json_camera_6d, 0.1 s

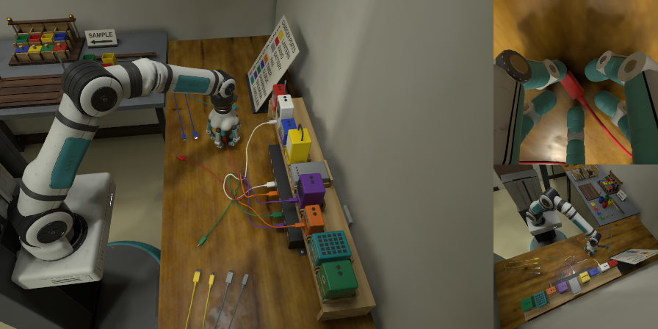R -81 -95 1214, -1 62 79, 25 76 -60, 39, tips 0 -27 147, 26 -9 146, 16 22 147, -16 23 146, -26 -8 146. Base. Camera 906, 1 -63 -78
{"arm": {"position": [-0.081, -0.095, 1.214], "rotation": [0.967, -0.193, 0.164, 0.253, 0.762, -0.596], "gripper": 0.039, "thumb": [0.000, -0.027, 0.147], "index": [0.026, -0.009, 0.146], "middle": [0.016, 0.022, 0.147], "ring": [-0.016, 0.023, 0.146], "little": [-0.026, -0.008, 0.146]}, "base": [0.000, 0.000, 0.000]}

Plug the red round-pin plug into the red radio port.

{"arm": {"position": [-0.081, -0.092, 1.218], "rotation": [0.967, -0.193, 0.164, 0.253, 0.762, -0.596], "gripper": 0.040, "thumb": [0.000, -0.028, 0.147], "index": [0.026, -0.009, 0.146], "middle": [0.016, 0.022, 0.147], "ring": [-0.016, 0.023, 0.146], "little": [-0.026, -0.009, 0.147]}, "base": [0.000, 0.000, 0.000]}
